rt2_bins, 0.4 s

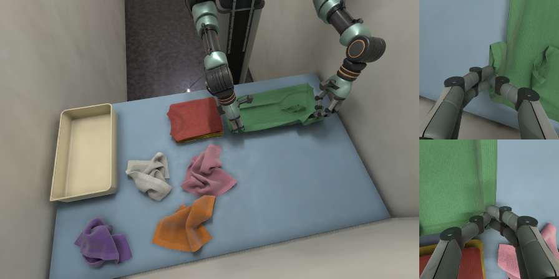R 431 -126 66, 31 30 -90, 95 -1 32, 0, tips 0 -5 146, 12 5 147, -12 6 147. L 456 172 123, 30 -24 -92, -95 -8 -29, 0, tips 0 6 146, 12 -2 147, -12 -5 146. Base. Camera 758 -306 760, -39 8 -92, 19 98 0

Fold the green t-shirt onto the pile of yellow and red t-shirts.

0 116 127 130 132 104 125 255 128 128 128 128 128 128 128 128 128 93 126 135 118 106 129 255 128 128 128 128 128 128 128 128 128 128 128 128
